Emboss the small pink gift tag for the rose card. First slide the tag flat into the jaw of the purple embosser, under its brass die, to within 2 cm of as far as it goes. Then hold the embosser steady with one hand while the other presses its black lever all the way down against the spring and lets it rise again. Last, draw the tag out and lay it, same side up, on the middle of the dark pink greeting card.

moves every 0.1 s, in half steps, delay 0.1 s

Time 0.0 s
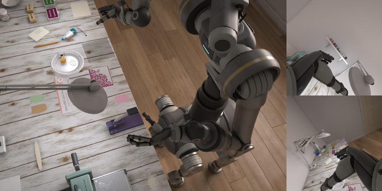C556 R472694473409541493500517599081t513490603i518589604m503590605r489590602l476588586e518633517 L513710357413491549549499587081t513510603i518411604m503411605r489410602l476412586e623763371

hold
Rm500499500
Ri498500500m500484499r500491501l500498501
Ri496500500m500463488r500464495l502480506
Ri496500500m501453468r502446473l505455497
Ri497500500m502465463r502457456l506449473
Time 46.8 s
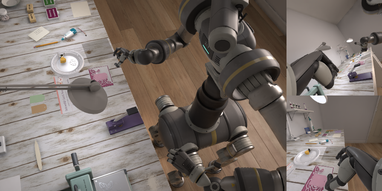C556 R485767478431571488483500599032t513509592i512570593m505537563r492533555l482532550e573759514 L547745349455567559560572464000t518463568i515460605m505464563r492466556l481468551e651708322

hold
hold
hold
hold
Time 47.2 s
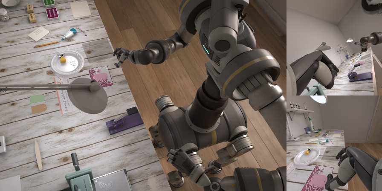C556 R485767478431571488483500599032t513509592i512570593m505537563r492533555l482532550e573759514 L547745349455567559560572464000t518463568i515460605m505464563r492466556l481468551e651708322

hold
hold
hold
hold
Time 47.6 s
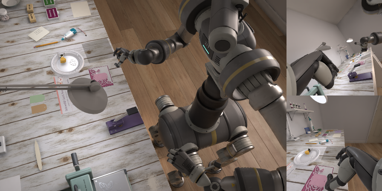C556 R485767478431571488483500599032t513509592i512570593m505537563r492533555l482532550e573759514 L547745349455567559560572464000t518463568i515460605m505464563r492466556l481468551e651708322

done
